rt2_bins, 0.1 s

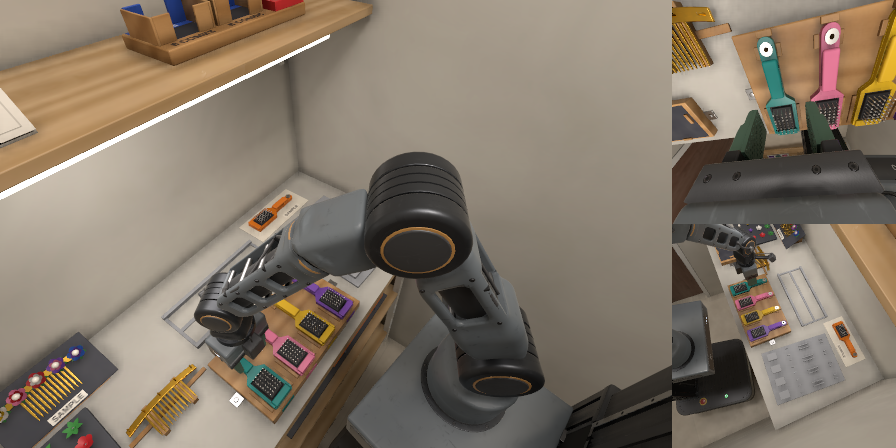R 397 253 110, 1 1 -100, 17 -99 -1, 51. Base. Camera 89 321 759, 47 -49 -73, -71 -70 1

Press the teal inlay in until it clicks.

0 116 120 137 128 129 128 22 128 128 128
